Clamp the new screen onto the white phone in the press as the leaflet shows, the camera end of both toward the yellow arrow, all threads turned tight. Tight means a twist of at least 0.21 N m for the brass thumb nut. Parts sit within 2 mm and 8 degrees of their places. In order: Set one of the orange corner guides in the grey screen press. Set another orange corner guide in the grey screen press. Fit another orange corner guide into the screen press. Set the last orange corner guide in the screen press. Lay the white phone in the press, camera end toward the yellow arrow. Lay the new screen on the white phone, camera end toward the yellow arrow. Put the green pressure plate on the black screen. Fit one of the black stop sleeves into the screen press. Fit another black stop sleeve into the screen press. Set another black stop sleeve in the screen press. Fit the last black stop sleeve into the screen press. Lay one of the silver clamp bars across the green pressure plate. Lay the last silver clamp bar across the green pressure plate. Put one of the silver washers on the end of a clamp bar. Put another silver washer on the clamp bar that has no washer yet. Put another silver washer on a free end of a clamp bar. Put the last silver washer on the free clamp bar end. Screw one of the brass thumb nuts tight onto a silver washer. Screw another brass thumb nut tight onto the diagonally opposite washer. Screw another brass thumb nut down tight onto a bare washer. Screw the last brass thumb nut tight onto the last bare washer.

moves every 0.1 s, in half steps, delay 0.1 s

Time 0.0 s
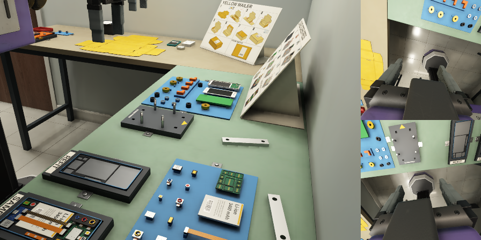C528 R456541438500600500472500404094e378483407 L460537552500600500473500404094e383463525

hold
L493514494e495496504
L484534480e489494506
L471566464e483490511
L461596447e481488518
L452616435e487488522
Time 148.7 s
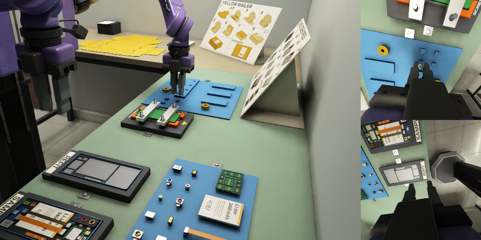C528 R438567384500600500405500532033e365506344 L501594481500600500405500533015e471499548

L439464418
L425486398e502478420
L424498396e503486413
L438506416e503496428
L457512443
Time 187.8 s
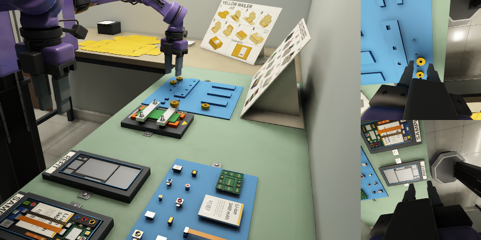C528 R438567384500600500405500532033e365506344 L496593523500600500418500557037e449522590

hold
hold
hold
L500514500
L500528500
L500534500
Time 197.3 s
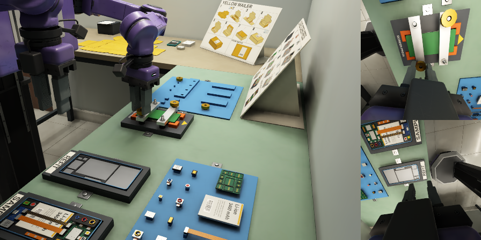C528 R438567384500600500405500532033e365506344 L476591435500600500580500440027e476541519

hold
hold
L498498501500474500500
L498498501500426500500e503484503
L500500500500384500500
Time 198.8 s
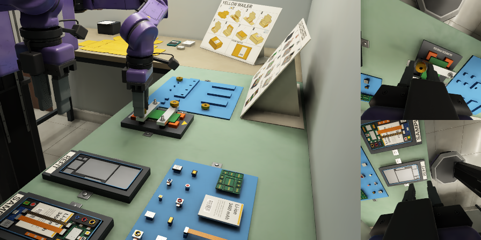C528 R438567384500600500405500532033e365506344 L476592435500600500502500600035e478525518

L500500500500350500500e495458493
L500498500500350500500
L501500502500348500500e492456490
L501500502500348500500
L498500501500350500500e489456487
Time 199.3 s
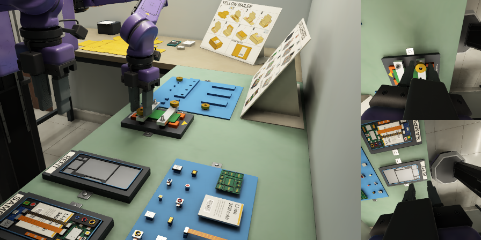C528 R438567384500600500405500532033e365506344 L476592435500600500412500547035e477515516

L500498500500350500500
L500500500500350500500e483452483
L500500500500350500500
L500500500500350500500e478452481
L500498500500350500500
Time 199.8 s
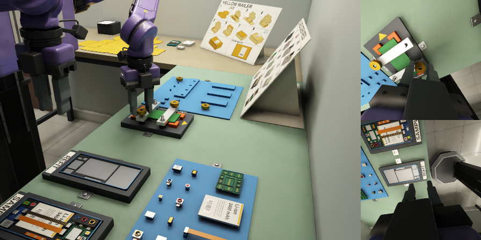C528 R438567384500600500405500532033e365506344 L476592435500600500418500443035e473505512

L500498500498348501500e474454478
L500498500498348501500
L500500500500350500500e466454472
L501500502500350500500
L501500502500350500500e459456466
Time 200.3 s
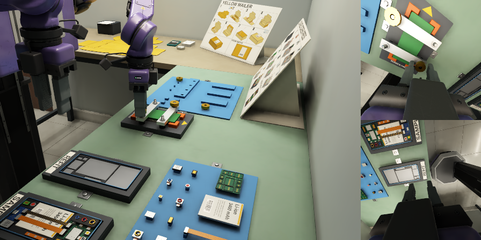C528 R438567384500600500405500532033e365506344 L476592435500600500514500401035e467495507

L500498500500350500500
L500498500500350500500
L500500500500372500500
L502500499500414500500
L501500502500456500465e476486481
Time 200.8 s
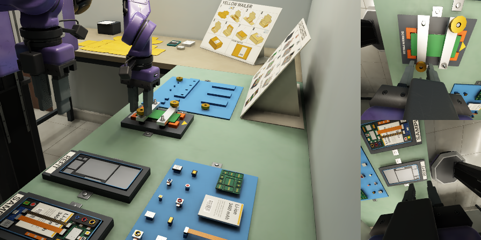C528 R438567384500600500405500532033e365506344 L475592435500600500592500462035e457485499

L501500502500482500500
hold
hold
L499500503500528500500
L498500501500574500500
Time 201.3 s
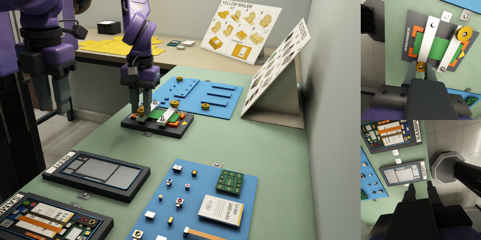C528 R438567384500600500405500532033e365506344 L476592435500600500596500474025e454484496

L498500501500618500500e542526533
L500500500500642500500
L500500500500650500500e553542544
L500500500498652501500
L500500500498652501500e548550542
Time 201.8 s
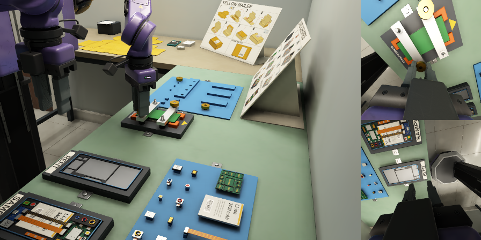C528 R438567384500600500405500532033e365506344 L475592435500600500542500409025e461488502

L500500500500652500500
L502500499500652500500e541554534
L501500497500652500500
L501500497500652500500e533556530
L501500497501652502500
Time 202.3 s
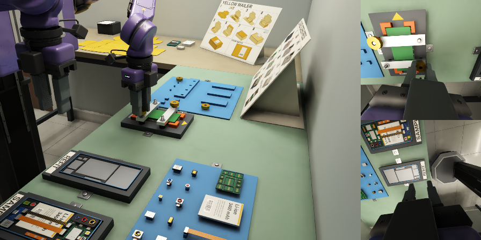C528 R438567384500600500405500532033e365506344 L476592435500600500437500422025e470499510

L501500497501652502500e524554525
L499500496500652500500
L499500496498652501500e520556518
L499500496498652501500
L499500496498652501500e515556516
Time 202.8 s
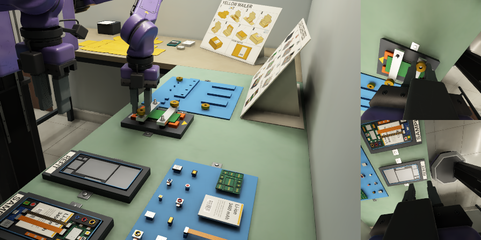C528 R439567384500600500405500532033e365506344 L476592436500600501402500522025e475509514

L499500496500652500500
L497500497501652502500e509554514
L497500497501652502500
L497500497501652502500e505550509
L495500498501652502500
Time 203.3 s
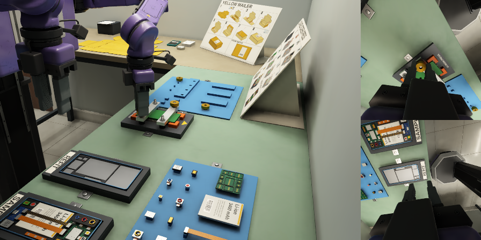C528 R439567384500600500405500532033e365506344 L476592435501600500476500597025e478520517

L495500498501652502500e501546508
L496500500501652502500
L496500500501652502500e500546504
L496500500501652502500e498550505
L496500501500652500500
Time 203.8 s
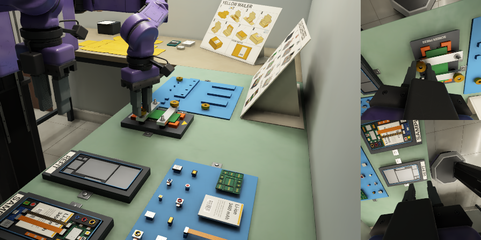C528 R439567384500600500405500532033e365506344 L476592435501600500576500565025e478529519

L496500501500652500500e496544500
L498500501500652500500
L498500501500652500500e493544498
L498500501500626500500e491546499
L501500502500578500500
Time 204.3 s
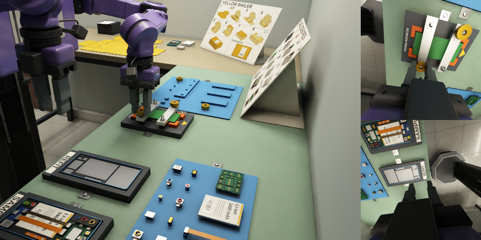C528 R438567384500600500405500532033e365506344 L476592435500600500592500461025e477538519

L501500502500536500500
hold
hold
hold
L501500502500498500510
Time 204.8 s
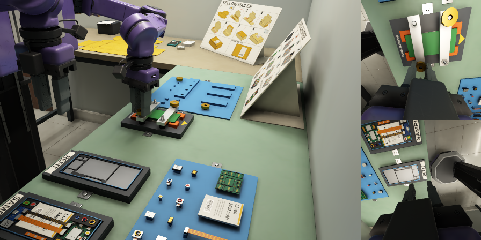C528 R438567384500600500405500532033e365506344 L476592435500600500580500440025e476543519

hold
hold
hold
L499500498500492500500
L499498498500452500500e502490499
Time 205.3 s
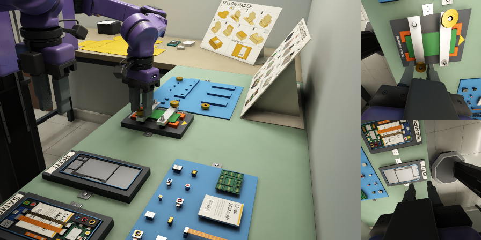C528 R438567384500600500405500532033e365506344 L476592435500600500580500440035e476542519

L499498498500404500500
L498500501500368500500e506466500
L501500502500354500500
L501500502500350500500e506462498
L500498500500348500500
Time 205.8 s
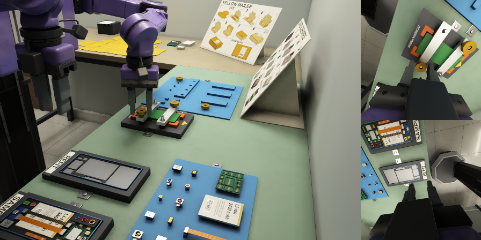C528 R438567384500600500405500532033e365506344 L476592435500600500599500512035e477537519

L500500500500348500500e503464497
L500500500500348500500
L500500500500348500500e501460497
L500498500500348500500
L500498500500348500500e499456496
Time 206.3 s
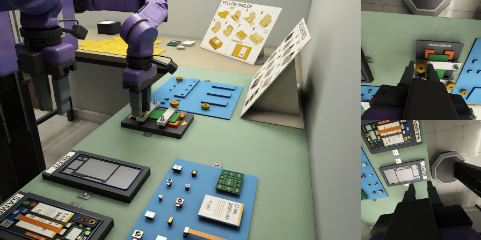C528 R438567384500600500405500532033e365506344 L476592435500600500533500594035e478529518

L500498500500348500500
L498500501500348500500e497462497
L501500502500348500500
L501500502500348500500e493456494
L500498500500348500500
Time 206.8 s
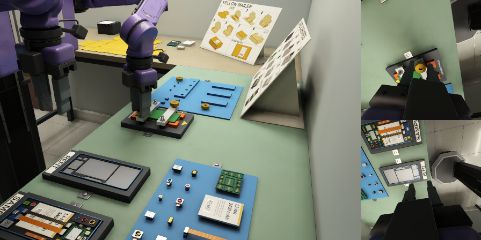C528 R438567384500600500405500532033e365506344 L476592435500600500430500572035e477519517

L500498500500348500500e489452487
L500500500500348500500
L500500500500348500500e486456486
L500500500500348500500
L500498500500348500500e480452482
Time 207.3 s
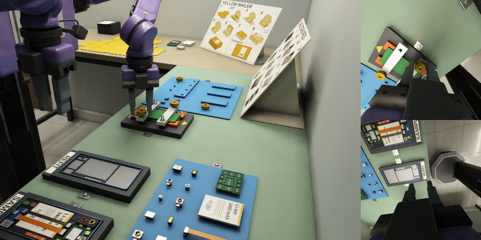C528 R438567384500600500405500532033e365506344 L476592435500600500405500469035e475509514

L500498500500348500500
L500498500498348501500e474450478
L500500500500350500500
L501500502500350500500e469454473
L501500502500348500500
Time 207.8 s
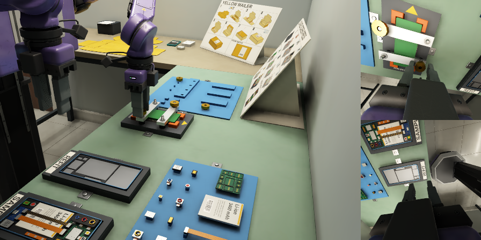C528 R438567384500600500405500532033e365506344 L475592435500600500485500401035e470498509

L500500500500348500500e461456470
L500498500500356500500
L502498499500392500500
L502498499499434498465
hold
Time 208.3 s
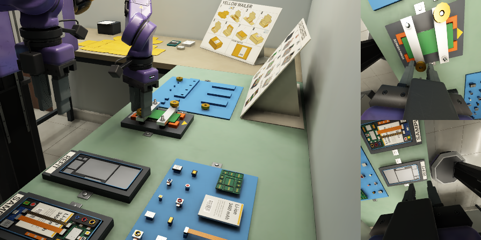C528 R438567384500600500405500532033e365506344 L476592435500600500574500433035e461489502

L500500500500490500500
hold
L500500500500508500500
L500500500500550500500e522518517
L500500500500598500500
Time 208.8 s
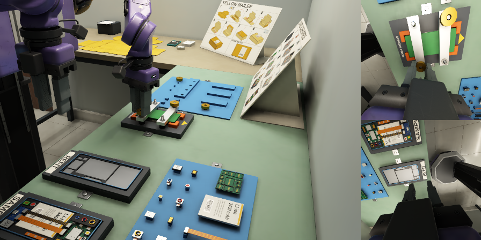C528 R438567384500600500405500532033e365506344 L476592435500600500577500437025e460488501

L500500500500634500500e546544536
L500500500500648500500
L500500500501652502500e544554537
L500500500501652502500
L500500500501652502500e535558531
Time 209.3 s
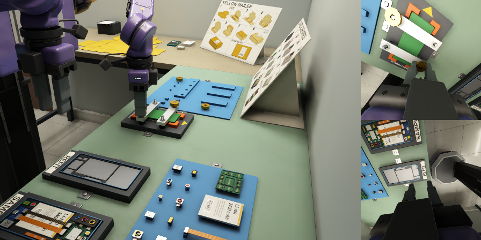C528 R438567384500600500405500532033e365506344 L476592435500600500491500400025e468495507

L501500497500654500500
L501500497498654501500e526556524
L499500498498654501500
L499500498500652500500e520554520
L499500496501652502500
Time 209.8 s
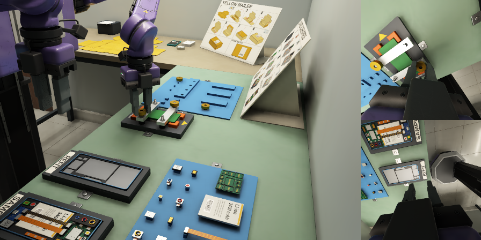C528 R438567384500600500405500532033e365506344 L476592435500600500407500464025e474506513

L499500496501652502500e516558513
L499500496501654502500
L499500496499654503500e511554511
L497500497499654503500
L497500497499652503500e507552512
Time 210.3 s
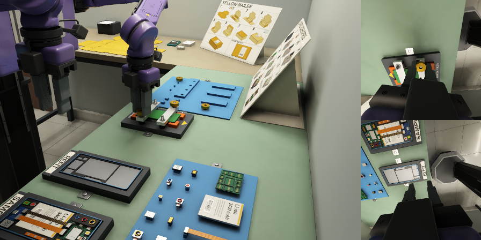C528 R439567384500600500405500532033e365506344 L476592435500600501427500568025e477517516

L497500497498652501500
L497500497500654500500e505548507
L497500499500654500500
L497500499500654500500e500546506
L497500499500654500500e499546503
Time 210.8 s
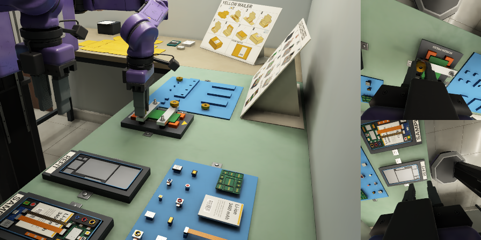C528 R438567384500600500405500532033e365506344 L476592435501600500529500596025e478527518

L497500499500654500500
L497500499500654500500e496546500
L498500501500652500500
L498500501500652500500e494546500
L498500501500652500500
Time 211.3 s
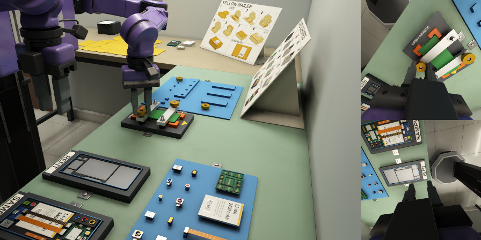C528 R439567384500600500405500532033e365506344 L476592435500600500599500515025e478536519

L498500501500646500500e491544499
L498500501500604500500
L500500500500556500500
hold
hold
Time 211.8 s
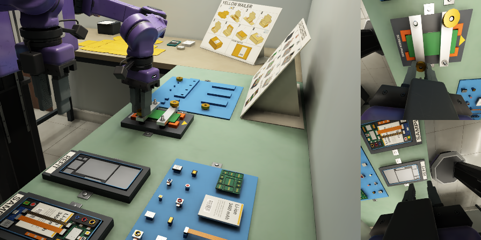C528 R438567384500600500405500532033e365506344 L476592435500600500581500441025e476543519

hold
hold
L500500500500500500510
hold
hold
hold
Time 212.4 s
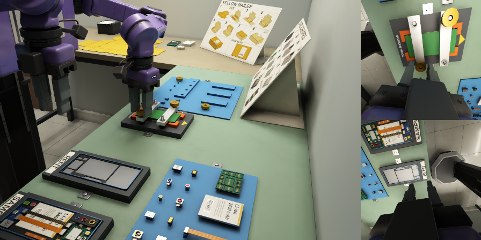C528 R438567384500600500405500532033e365506344 L476592435500600500580500440035e476543519

L498500501500474500500
L498500501500426500500e504480500
L500500500500384500500
L500500500500360500500e506466500
L501500502500350500500
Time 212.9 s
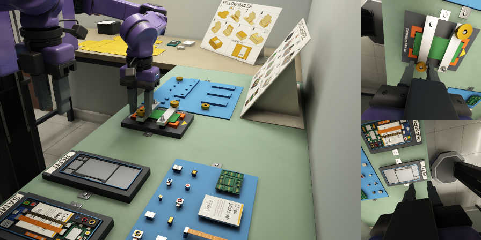C528 R438567384500600500405500532033e365506344 L475593435500600500598500480035e477540519

L501500502500348500500e506460498
L501498502500348500500e504462500
L500498500500348500500
L500498500500348500500e502458499
L500500500500348500500
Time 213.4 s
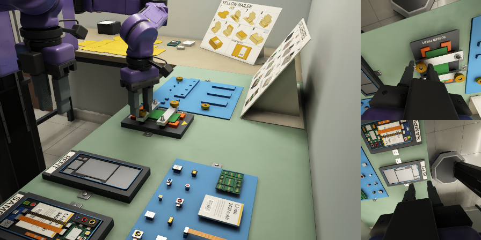C528 R438567384500600500405500532033e365506344 L476593435500600500562499578035e478532519

Re501496502 L500500500500348500500e500458496
L500500500500348500500
L500500500500348500500e497462493
L500498500500348500500
L500500500500348500500e495460491
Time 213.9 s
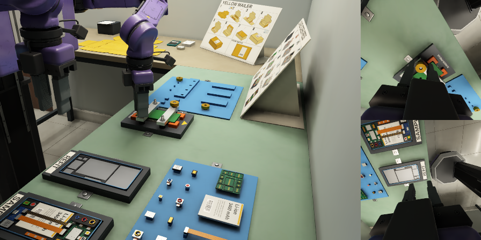C528 R438567384500600500405500532033e365505344 L476593435500600500457500590035e478522517

L500498500500348500500
L500500500500348500500e491454486
L500500500500348500500
L500500500500348500500e487452488
L500498500500350500500
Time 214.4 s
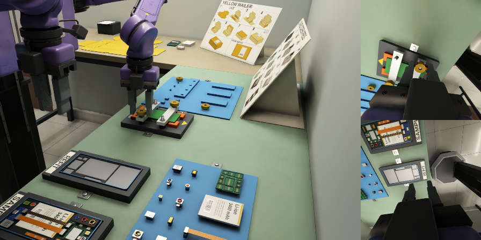C528 R438567384500600500405500532033e365505344 L476593435500600500400500502035e476513515

L500498500500350500500e482454481
L500498500500348500500
L500500500500348500500e478454481
L501500502500348500500
L501500502500348500500e471452475
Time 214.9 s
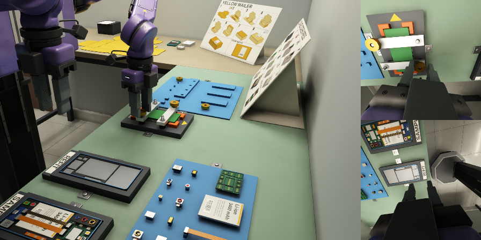C528 R438567384500600500405500532033e365505344 L476593435500600500453500411035e472502511

L501500502500348500500
L500498500500348500500e463452469
L500498500500348500500
L500498500499372498500e463464471
L500500500499414498500
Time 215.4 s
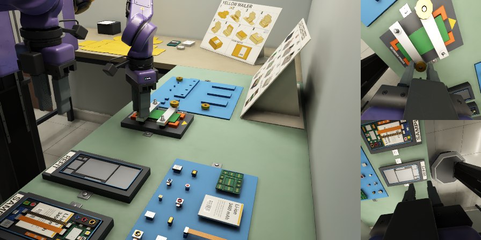C528 R438567384500600500405500532033e365505345 L476593435500600500558500419035e465492504

L500500500500456500465
L501500502500482500500
hold
hold
L500500500500526500500
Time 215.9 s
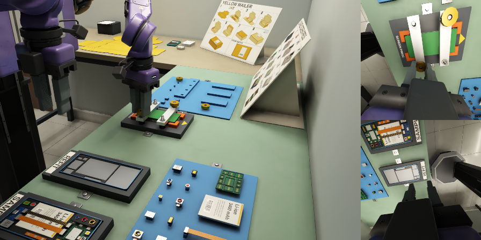C528 R438567384500600500405500532033e365505345 L476593435500600500579500439025e461489502

L500500500500570500500
L500500500500610500500e535534530
L500500500500634500500
L500500500500640500500e541548536
L500500500500642500500
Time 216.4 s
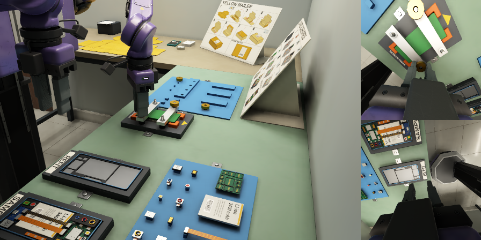C528 R438567384500600500405500532033e365506345 L476593435500600500529500404025e465493505

L500500500501642502500e535552530
L502500499501642502500
L501500497501642502500e527550526
L501500497498642501500e526554522
L501500497498642501500
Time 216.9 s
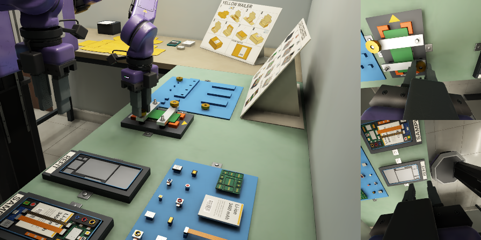C528 R438567384500600500405500532033e365505345 L476593435500600501432500427025e472503511

L499500498498644501500e519548521
L499500496498644501500e516548520
L499500496500642500500e515552516
L499500496500642500500
L499500496501642502500e509548514
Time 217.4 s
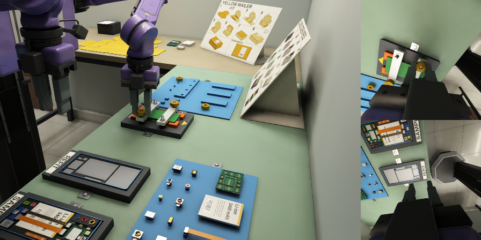C528 R439567384500600500405500532033e365505344 L476593435500600500402500522025e476513515

L499500496501644502500
L497500497501644502500e506548511
L497500497501644502500
L497500497501642502500e505548507
L497500497501642502500
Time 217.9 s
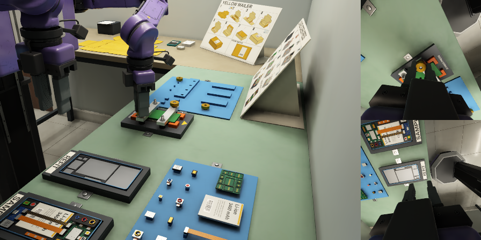C528 R439567384500600500405500532033e365505344 L476593435501600500470500595025e478522517

L497500499501642502500e500546506
Re502504499 L497500499500644500500
L496500500500644500500
L496500500500644500500e498538505
L497500499501644502500
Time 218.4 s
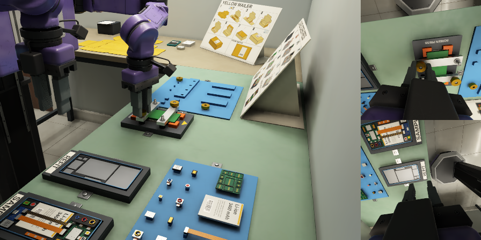C528 R439567384500600500405500532033e365506344 L476593435501600500567499574025e478531519

L498500501501644502500e495540504
L498500501501642502500
L498500501500618500500e494536502
L498500501500576500500
hold
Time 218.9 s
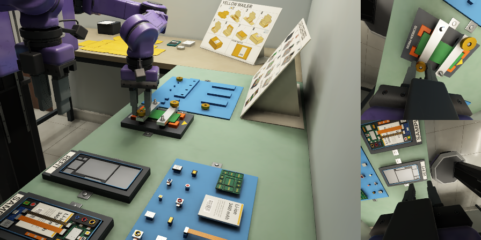C528 R438567384500600500405500532033e365506344 L476593435500600500599500488026e477539519

hold
hold
hold
L498500501501548502500
L498500501501588502500e495522498
